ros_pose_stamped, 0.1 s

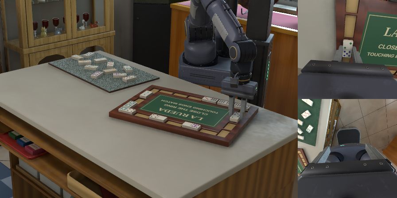R 308 3 316, 0 0 -100, 0 -100 0, 110. L -203 643 39, 0 0 -100, 99 -13 0, 27. Base. Camera -447 2178 713, 32 -87 -38, -93 -35 3
right_pose: {position: {x: 0.3078, y: 0.0034, z: 0.3163}, orientation: {x: 1.000, y: 0.000, z: -0.001, w: 0.001}}
right_gripper: {position: 0.1100}
left_pose: {position: {x: -0.2034, y: 0.6434, z: 0.0392}, orientation: {x: 0.750, y: 0.661, z: -0.002, w: 0.001}}
left_gripper: {position: 0.0267}
base: {forward: 0.0000, left: 0.0000, turn_left: 0.000}

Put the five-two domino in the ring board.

right_pose: {position: {x: 0.3077, y: 0.0034, z: 0.3164}, orientation: {x: 1.000, y: 0.000, z: -0.001, w: 0.000}}
left_pose: {position: {x: -0.2035, y: 0.6436, z: 0.0344}, orientation: {x: 0.750, y: 0.661, z: -0.002, w: 0.001}}
left_gripper: {position: 0.0147}
